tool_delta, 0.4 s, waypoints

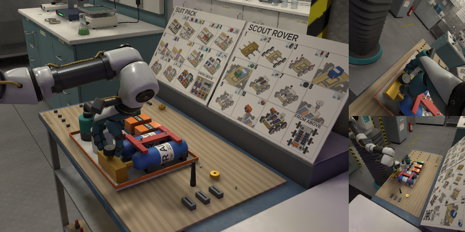R -164 468 827, 0 100 0, -75 0 67, 42, tips 15 18 124, 24 75 125, 6 75 125, -10 40 66, -21 39 59. Base. Camera 535, 0 42 91, 100 0 0

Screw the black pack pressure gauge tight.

R499500501500500501490t500505500i500495500m500495500l501500499 B500500500
